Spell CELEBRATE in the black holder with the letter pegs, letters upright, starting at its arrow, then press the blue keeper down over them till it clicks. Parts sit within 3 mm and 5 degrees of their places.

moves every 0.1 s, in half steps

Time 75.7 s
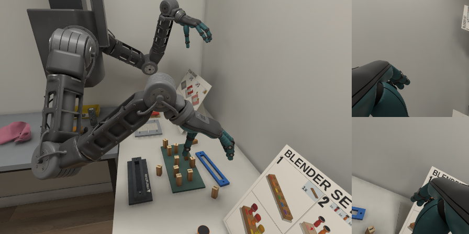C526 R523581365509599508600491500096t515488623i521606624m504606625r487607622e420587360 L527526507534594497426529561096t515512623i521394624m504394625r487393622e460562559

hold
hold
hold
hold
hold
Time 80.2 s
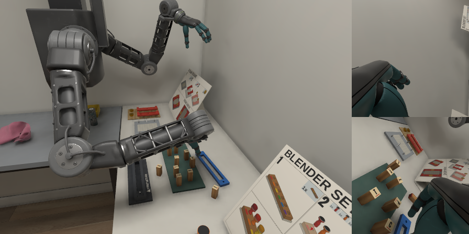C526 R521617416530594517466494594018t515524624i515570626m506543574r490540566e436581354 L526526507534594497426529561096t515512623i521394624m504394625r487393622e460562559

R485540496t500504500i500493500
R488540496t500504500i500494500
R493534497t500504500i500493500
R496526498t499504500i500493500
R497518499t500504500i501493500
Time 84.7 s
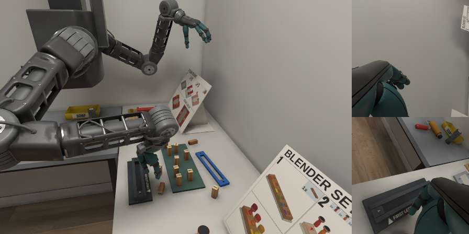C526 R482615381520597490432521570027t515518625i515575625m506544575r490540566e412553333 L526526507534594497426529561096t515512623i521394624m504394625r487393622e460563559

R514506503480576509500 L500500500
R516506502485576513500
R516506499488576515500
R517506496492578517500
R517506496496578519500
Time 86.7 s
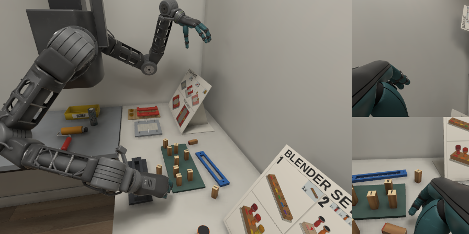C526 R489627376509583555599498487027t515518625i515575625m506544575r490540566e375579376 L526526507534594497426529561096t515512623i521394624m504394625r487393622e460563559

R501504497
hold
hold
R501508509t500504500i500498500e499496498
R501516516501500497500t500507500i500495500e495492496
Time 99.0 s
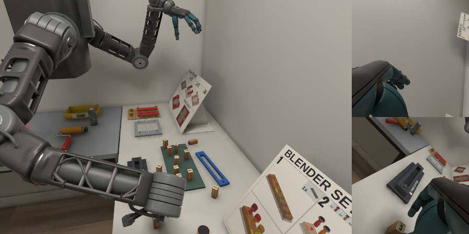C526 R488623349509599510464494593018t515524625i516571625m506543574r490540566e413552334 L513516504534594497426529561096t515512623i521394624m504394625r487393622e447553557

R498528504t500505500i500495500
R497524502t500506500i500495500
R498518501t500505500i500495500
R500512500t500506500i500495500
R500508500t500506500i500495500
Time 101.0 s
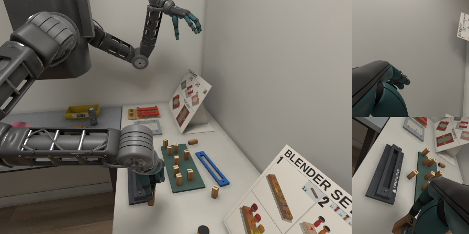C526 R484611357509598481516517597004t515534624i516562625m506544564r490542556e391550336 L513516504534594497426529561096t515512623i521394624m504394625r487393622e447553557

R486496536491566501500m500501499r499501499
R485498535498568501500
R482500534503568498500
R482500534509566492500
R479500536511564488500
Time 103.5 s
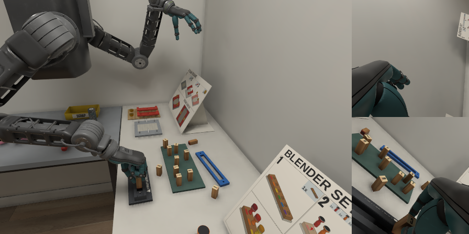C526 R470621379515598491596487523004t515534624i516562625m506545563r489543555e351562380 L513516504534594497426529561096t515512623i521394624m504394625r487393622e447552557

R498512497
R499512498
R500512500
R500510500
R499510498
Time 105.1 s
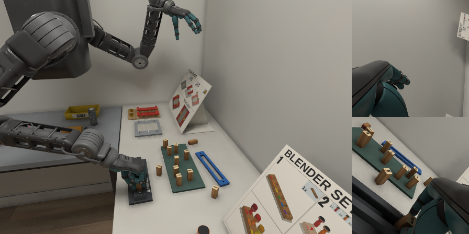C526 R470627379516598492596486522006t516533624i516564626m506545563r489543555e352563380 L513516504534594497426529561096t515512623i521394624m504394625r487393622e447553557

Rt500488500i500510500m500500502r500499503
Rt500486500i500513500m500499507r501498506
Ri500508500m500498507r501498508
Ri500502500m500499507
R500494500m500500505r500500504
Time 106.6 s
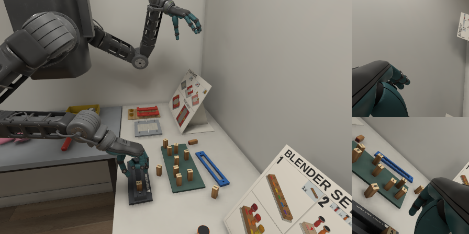C526 R470611379516598492596486522026t515518624i515575625m506543574r490540566e350560379 L513516504534594497426529561096t515512623i521394624m504394625r487393622e447552557

B525500500
B539500499
B545500499
B541500500
B527500500
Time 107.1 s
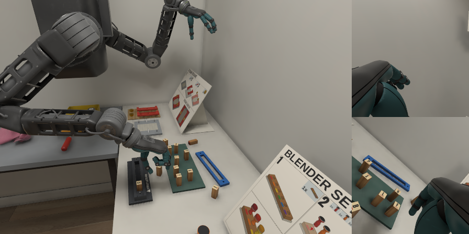C526 R490611383517598492596486522026t515518624i515575625m506543574r490540566e367560383 L533516508534594497426529561096t515512623i521394624m504394625r487393622e465552560

hold
hold
hold
hold
hold
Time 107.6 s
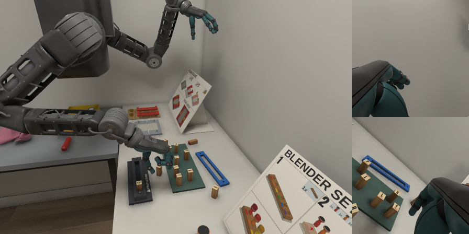C526 R490611383516598492596486522026t515518624i515575625m506543574r490540566e369560383 L533516508534594497426529561096t515512623i521394624m504394625r487393622e467552561

hold
hold
hold
R515502497501504502500
R533506492503508505500
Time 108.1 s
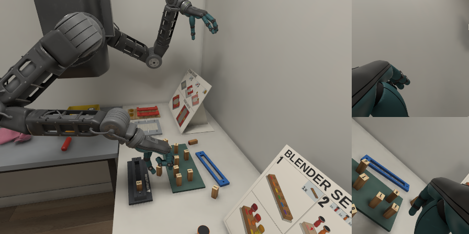C526 R492612382515599492597487520026t515518624i515575625m506543574r490540566e370561383 L533516508534594497426529561096t515512623i521394624m504394625r487393622e467552561

R560512488510516510500e567554471
R575514483515526514500e588564466
R579512480520536515500e599572489
R571512483525544515500e593568509
R564514483528548510500e577546503
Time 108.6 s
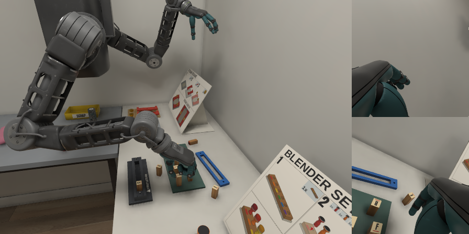C526 R509615379502600507599498490026t515518624i515575625m506543574r490540566e392577380 L533516508534594497426529561096t515512623i521394624m504394625r487393622e467552561

R560514481528550503500e561532507
R557514481524550493500e546524510
R560514486523548487500e534518508
R566516484518542483500e538516506
R571516480512536482500e544520518
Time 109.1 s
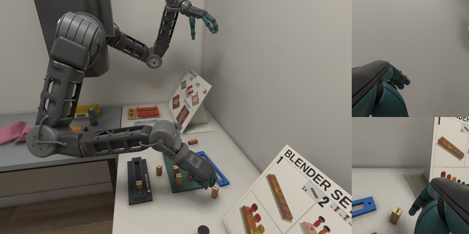C526 R527619375517595524587497451026t515518624i515575625m506543574r490540566e405584381 L533516508534594497426529561096t515512623i521394624m504394625r487393622e467552561

R560514486507524486500e539516512
R542510493504514492500e531510506
R521504495
hold
R500500500499500498500
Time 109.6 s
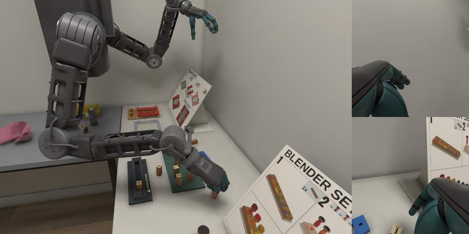C526 R535620373524594525582495443026t515518624i515575625m506543574r490540566e412586383 L533516508534594497426529561096t515512623i521394624m504394625r487393622e467552561

hold
hold
R503508505t499504501i500494500
R508516512
R508524516500502500500t499504500i500494500e506502498
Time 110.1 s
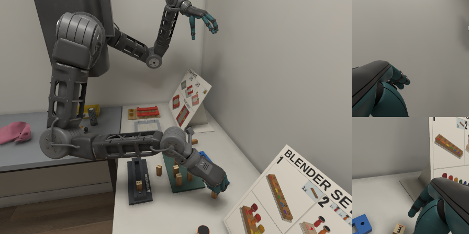C526 R536623375525594525582494443021t515521625i515570626m506543574r490540566e412587384 L533516508534594497426529561096t515512623i521394624m504394625r487393622e467552561

R507528514t500505500i500494500e503498486
R506526508500502500500t500505500i500494500e502498489
R503524505t500505500i500494500
R502518503t500505500i500494500
R501512502t500505500i501494500
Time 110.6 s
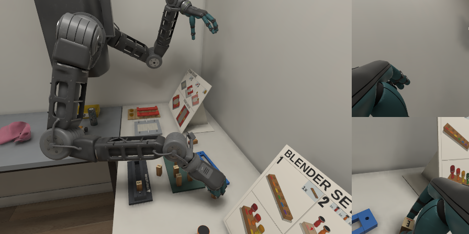C526 R537629376525594525581494442009t515529625i515562626m506543574r490540566e413587383 L533516508534594497426529561096t515512623i521394624m504394625r487393622e467552561

R500506500t500505500i501494500
Rt500503500i501494500
Rt501505498i501495498
Rt501510497i501491496m500500497r500500497
Rt501515495i502487494
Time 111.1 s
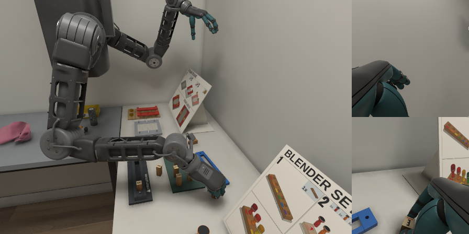C526 R537629376525594525581494442006t515530624i516559625m506543572r490541564e413587383 L533516508534594497426529561096t515512623i521394624m504394625r487393622e467553561

Rt501514496m500500497r500500497
R500498500i502488496m500500497r500500497
R500482500m500500497
R500460500m500500497r500500497
R493430500501494502500
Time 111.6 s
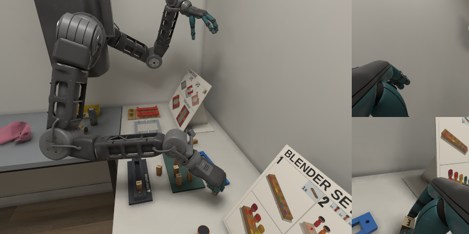C526 R537624377525594525581494442005t515531624i516559625m507544568r490541560e413586383 L533516508534594497426529561096t515512623i521394624m504394625r487393622e467552561

R478412500503486505500i502487496m500500497r500501497
R446426503506476508500
R416456509507470510500
R401482511505464511500m500500497r500501498
R404494512504458509500
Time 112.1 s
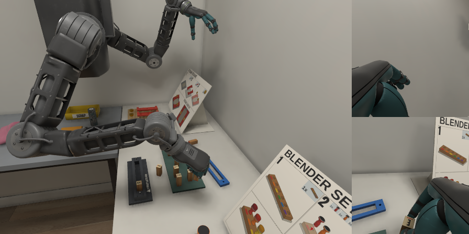C526 R518611379510594533593503464006t515531624i516559626m507544564r490542557e401577371 L533516508534594497426529561096t515512623i521394624m504394625r487393622e467553561

R409498511503454505500
R409500511502452503500t502513496m500501499r500501499
R404500512501452497500
R404500512500454493500e425448517
R397500512503460491500e421478568
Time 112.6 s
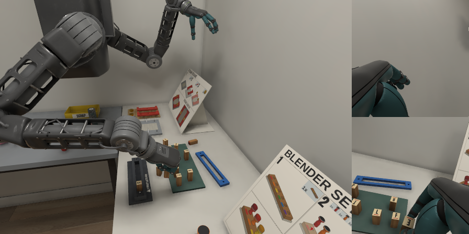C526 R495610381498594534600502501006t515531624i516559626m507545563r490543555e382560365 L533516508534594497426529561096t515512623i521394624m504394625r487393622e467552561

R393502517503464491500e421486590
R395516516502472492500e428476586
R404530512502478492500e441466567
R437540507
R472542505502494499500
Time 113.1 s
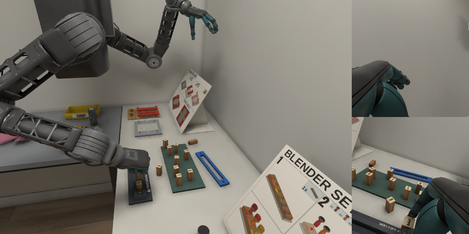C526 R471617385498594535597494523006t515531624i516559626m507545563r490543555e365554384 L533516508534594497426529561096t515512623i521394624m504394625r487393622e467552561

R496526501
R502510499
hold
hold
hold
R500502500
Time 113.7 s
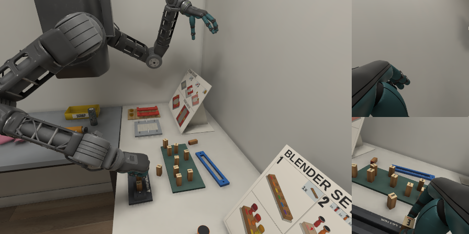C526 R471619385497593536597494524006t515531624i516559626m507545563r490543555e366555384 L533516508534594497426529561096t515512623i521394624m504394625r487393622e467552561

R499506498499502498500
R499510498
R501510497499502496500
R501510497
R498510497501502497500
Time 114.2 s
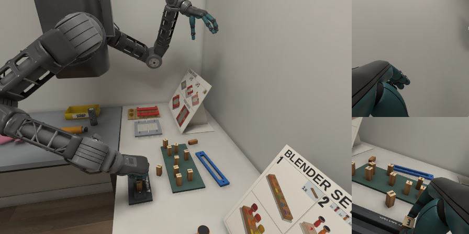C526 R471622384500594535597492523006t515531624i516559626m507545563r490543555e365556385 L533516508534594497426529561096t515512623i521394624m504394625r487393622e467552561

R499512498
R499512498
R502510499
R502510499
R502512499
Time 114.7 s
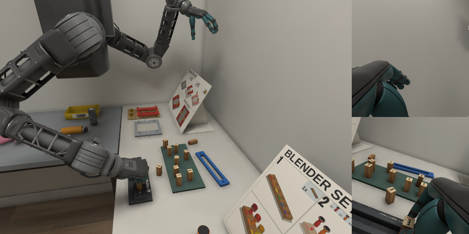C526 R470624384500594535597491522006t515531624i516559626m507545563r490543555e366556386 L533516508534594497426529561096t515512623i521394624m504394625r487393622e467552561

R502512499
R502510499
R500510500
R500510500
R500510500
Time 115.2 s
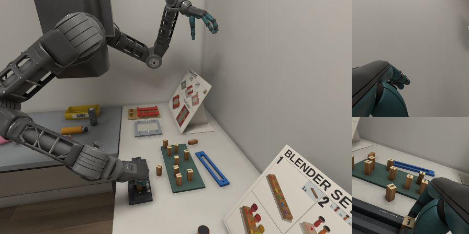C526 R471627383500594535597491522006t516531624i516558626m507545563r490543555e367558386 L533516508534594497426529561096t515512623i521394624m504394625r487393622e467552561

hold
R500500500
hold
R500500500
hold
hold
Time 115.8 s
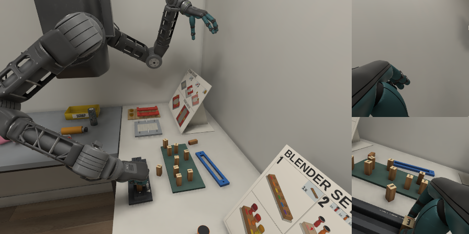C526 R471627383500594535597491522006t516531624i516559626m507545563r490543555e367558386 L533516508534594497426529561096t515512623i521394624m504394625r487393622e467552561

hold
Rt500507499i501493498
R500498500t500501500i500499500
Rt500498500i500502500
Rt500496500i499504500
Rt500491499i499512499m500500502r500499502
Rt500487500i500516500m500499505r500498506
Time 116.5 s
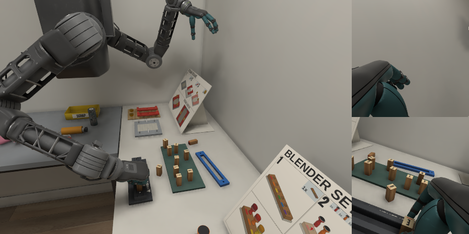C526 R471627383500594535597491522017t515524624i515567625m507545564r490543557e367557386 L533516508534594497426529561096t515512623i521394624m504394625r487393622e467552561

Rt500492500i500512500m500497506r500497507
Rt500497500i500505500m500499507r500498506
Rm499500506r500499505
R500498500r500500503
R500482500m500501503
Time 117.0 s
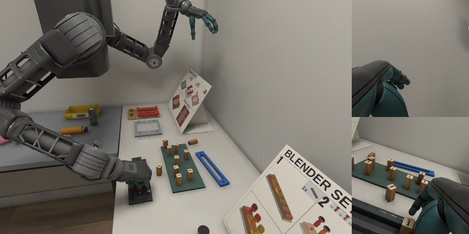C526 R471626383500594535597491522026t515518624i515576626m506543573r490540565e366557386 L533516508534594497426529561096t515512623i521394624m504394625r487393622e467552561

R507466503r500500501
R535454515494498499500m500500501
R565454531489498498500
R589472546482496498500
R599494549476496497500e564554466
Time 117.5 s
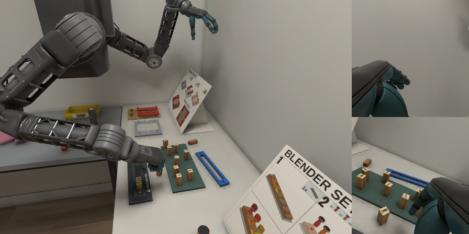C526 R484617390501597526597493525027t515518624i515576626m506543574r490540566e371561381 L533516508534594497426529561096t515512623i521394624m504394625r487393622e467552561

R601502550475496495500e577558464
R595504547478498496500e580560479
R572504535486498497500e567552495
R548504525492498498500
R522502511
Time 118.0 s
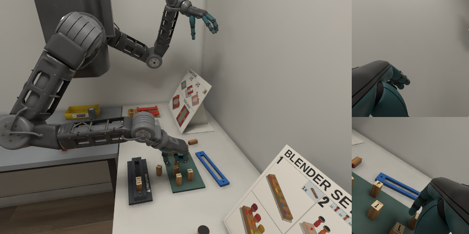C526 R503618399503599512596494528026t515518624i515576626m506543574r490540566e389574377 L533516508534594497426529561096t515512623i521394624m504394625r487393622e467552561

hold
hold
R500500500
hold
R501504502t500504500i500495500
R498512504
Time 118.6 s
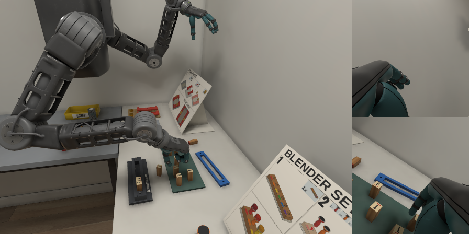C526 R504618399503599512596494528025t515519624i515575626m506543574r490540566e390575377 L533516508534594497426529561096t515512623i521394624m504394625r487393622e467552561

R496520505t500504500i500494500
R496526505t500503500i500494500
R498528504t500503500i500494500
R499526503t499503500i500494500
R499520503t499503500i500494500
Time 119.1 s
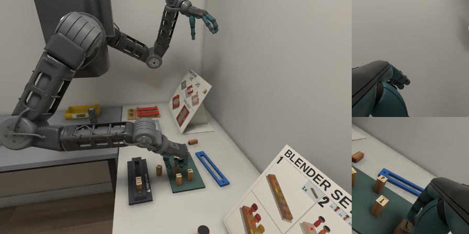C526 R503625401503599512596494528015t515524624i515566626m506543574r490540566e389575379 L533516508534594497426529561096t515512623i521394624m504394625r487393622e467552561

R500514500t499504500i500494500
R500508500t500504500i501494500
R500504500t500499500i501494500
R500502500i501494500
Rt500503500i500496499
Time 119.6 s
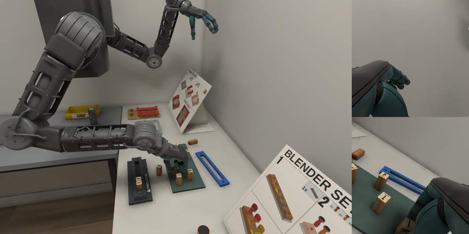C526 R503627401503599512596494528010t515526624i516557626m506543574r490540566e389575379 L533516508534594497426529561096t515512623i521394624m504394625r487393622e467552561

Rt501509498i501493497m500500498r500501498
Rt502515496i502490495m500500497r500500497
Ri502489495m500500497r500500497
R500490500t501513497i502487495m500500497r500500497
R500472500m500500497r500500497
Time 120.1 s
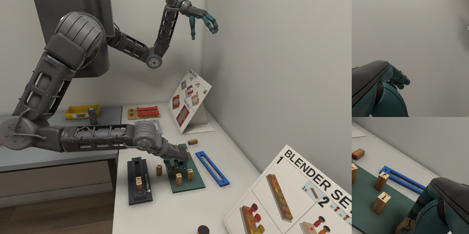C526 R503626401503599512596494528006t515529624i516557625m506544571r490540562e389575379 L533516508534594497426529561096t515512623i521394624m504394625r487393622e467553561

R500454500499488503500m500500497r500500497
R500446500497466509500m500500497r500500497
R496446498494446516500e562476402
R488456496491434518500i502488496m500500497r500501497e571468401
R480468499490430517500
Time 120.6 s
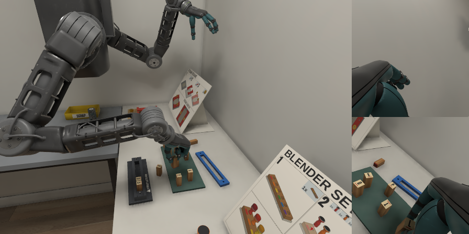C526 R501614400491599506581504558007t515528624i516556625m506544567r490541558e400570362 L533516508534594497426529561096t515512623i521394624m504394625r487393622e467552561

R476480500488428515500m500500497
R476488500487426513500r500501499
R476492500487426509500
R474494498487426506500m500501498r500502499
R473496499489426505500
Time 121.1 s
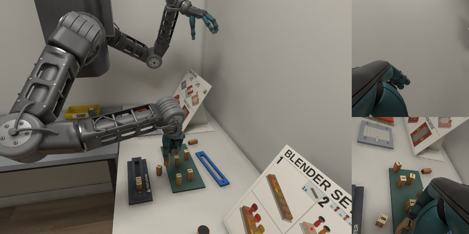C526 R495611399484598487535518592007t515529624i516556625m506544564r490542556e417560345 L533516508534594497426529561096t515512623i521394624m504394625r487393622e467552561

R474498498492426503500
R474500498496424501500e545472477
R473500496497424499500
R473500496501426502500
R474500494504426502500
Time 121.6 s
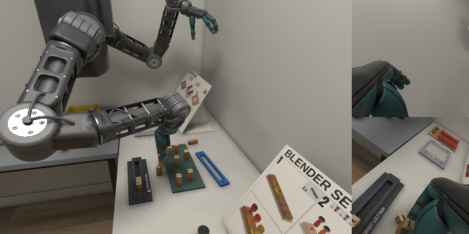C526 R488611398498596473469525592007t515529624i516556625m506545562r490543555e428552339 L533516508534594497426529561096t515512623i521394624m504394625r487393622e467552561

R476500492508426504500
R474498494509426506500
R474498491508426509500
R473498489509426513500e537486497
R473500489508426516500e539492500
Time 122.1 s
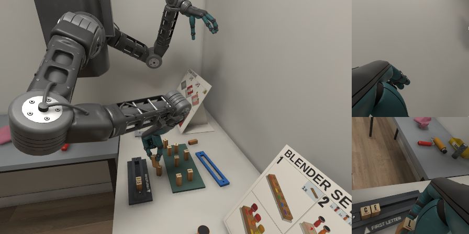C526 R481611396508598483413515548007t515529624i516556625m506545562r490543555e437545336 L533516508534594497426529561096t515512623i521394624m504394625r487393622e467552561

R471500493507428517500e548478496
R467500491504430519500e552476498
R462506487502432521500e543486502
R456516489500436522500e533498506
R460526491498452516500e522504507
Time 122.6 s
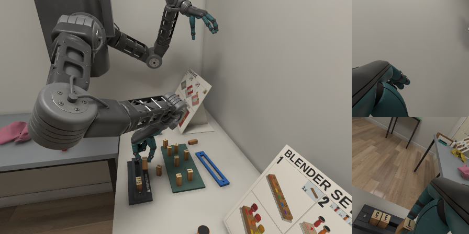C526 R471612393499599489401497487007t515529624i516556625m506545562r490543555e448541336 L533516508534594497426529561096t515512623i521394624m504394625r487393622e467552561

R476532492498474508500
R488530496
R494516499
R498504501500500500500
hold
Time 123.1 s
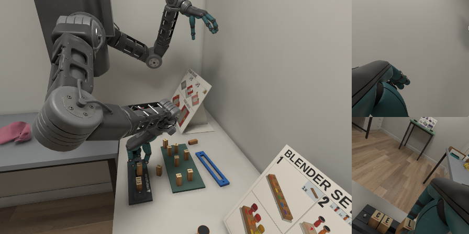C526 R468618392496599488403493476007t515529624i516556625m506545562r490543555e449544337 L533516508534594497426529561096t515512623i521394624m504394625r487393622e467552561

hold
R499502498
R499504496
R500506493501502497500
R497506492
R497508492501502497500
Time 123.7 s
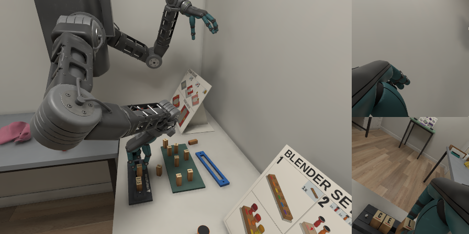C526 R468619391497599488403495477007t515529624i516556625m506545562r490543555e449542336 L533516508534594497426529561096t515512623i521394624m504394625r487393622e467552561

R497508492501504494500
R499508491501504494500
R499506491501504494500
R497506492
R497508492501502497500
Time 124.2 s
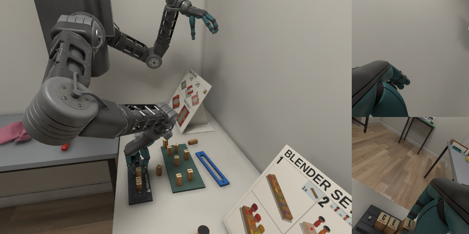C526 R467620389501599489402499479007t515529624i516556625m506545562r490543555e448538335 L533516508534594497426529561096t515512623i521394624m504394625r487393622e467552561

R498510494
R499510496
R501510497502500499500
R499512498
R501512497
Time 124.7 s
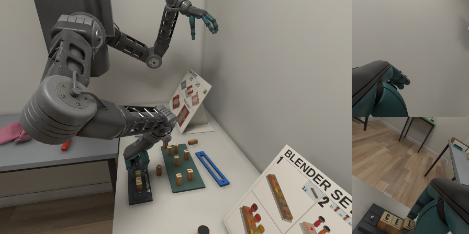C526 R467623387502599490402500480007t515529624i516556625m506545562r490543555e448538334 L533516508534594497426529561096t515512623i521394624m504394625r487393622e467552561

R500510500
R500510500
R500512500
R500512500
R502510499
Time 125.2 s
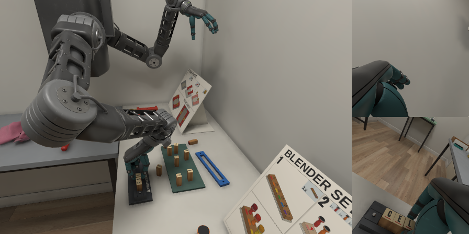C526 R467626387502599490402500480007t515529624i516556625m506545562r490543555e447540335 L533516508534594497426529561096t515512623i521394624m504394625r487393622e467552561

R502506499
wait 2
Rt501507498i501494498
Rt499500500i500499500
R500500500t500498500i500502500
Rt500496500i499504500
R500500500t500490500i499514499m500500502r500499502
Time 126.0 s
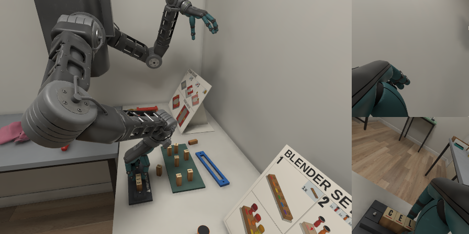C526 R467627387502599490402500480011t514526624i516559626m506545562r490543555e447540335 L533516508534594497426529561096t515512623i521394624m504394625r487393622e467552561

Rt501487500i499518499m500497504r500499505
Rt501493500i500513500m500500505r500499505
Rt501499500m500500506r500499505
R500498500m500500506r500499505
R500482500m500500506r500499504
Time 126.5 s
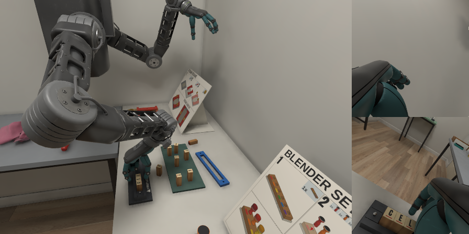C526 R467627387502599490402500480028t515517624i515576625m506544569r490542562e447540335 L533516508534594497426529561096t515512623i521394624m504394625r487393622e467552561

R502464506499502498500m500500504r500499503
R514452531498510497500
R524450561497520492500
R531468585495530489500
R533490591494538487500
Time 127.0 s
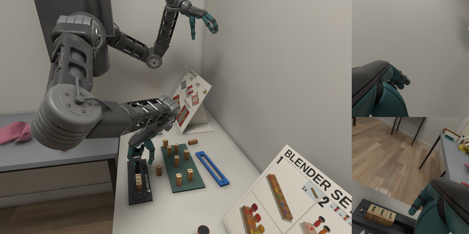C526 R471616398506599487400505493027t515518624i515576626m506544574r490540566e449545338 L533516508534594497426529561096t515512623i521394624m504394625r487393622e467552561

R533504591492546488500e523580552
R531506585489550491500e532562551
R532504580488554496500e540546548
R533502577492556503500e534542550
R535502576494556509500e528544551
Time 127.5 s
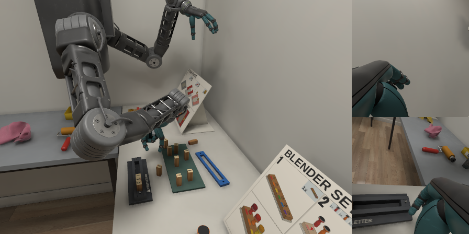C526 R480617420503597476408512537027t515518624i515576626m506544574r490540566e457561351 L533516508534594497426529561096t515512623i521394624m504394625r487393622e467552561

R536504577497554514500
R537504579502550518500
R539504582505544518500
R541504586507538517500
R540504587506530513500
